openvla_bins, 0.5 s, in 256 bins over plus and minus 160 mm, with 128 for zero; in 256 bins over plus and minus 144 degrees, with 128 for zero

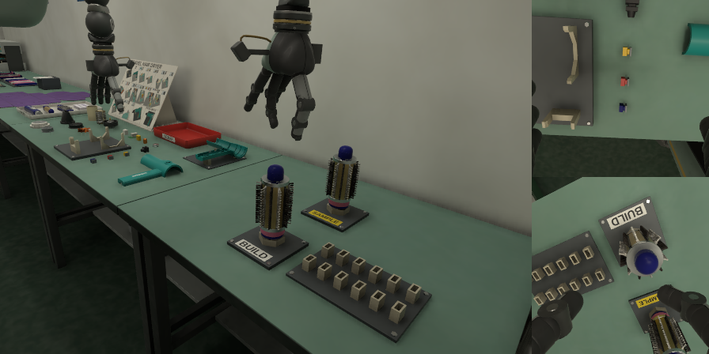R 33 -91 597, -5 92 38, -46 -36 81, 60, tips 0 -40 144, 23 103 129, 0 38 146, -23 102 129. L -499 -237 1111, -4 93 37, 71 29 -64, 126, tips 0 76 145, 23 -74 147, 0 -74 147, -23 -74 147. Base. Camera 404, 4 -93 -38

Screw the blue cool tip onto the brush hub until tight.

144 144 65 128 128 128 122 128 128 128 128 128 128 128 128 128 128 128 128 128 128 127 128 128 128 255 128 128 128 128 128 128 128 128 128 128 128 128 128 128 128
